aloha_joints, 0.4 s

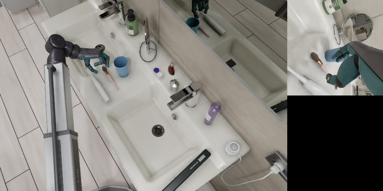R joints -15 101 246 129 103 -133, 750 34 74, -34 -36 -87, 61 -78 8, 45, tips 15 18 122, 24 77 123, 6 78 123, -9 32 78, -19 33 70. Torso joints 518. Camera 166 -280 985, 44 10 -89, 10 -99 -6
[-0.261, 1.759, 0.246, 2.252, 1.791, -2.321, 0.48, 0.015, 0.018, 0.122, 0.024, 0.077, 0.123, 0.006, 0.078, 0.123, -0.009, 0.032, 0.078, -0.019, 0.033, 0.070, 0.518]

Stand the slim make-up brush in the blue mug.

[-0.253, 1.737, 0.247, 2.257, 1.772, -2.345, 0.48, 0.015, 0.018, 0.122, 0.024, 0.077, 0.123, 0.006, 0.078, 0.123, -0.009, 0.032, 0.078, -0.018, 0.033, 0.071, 0.518]
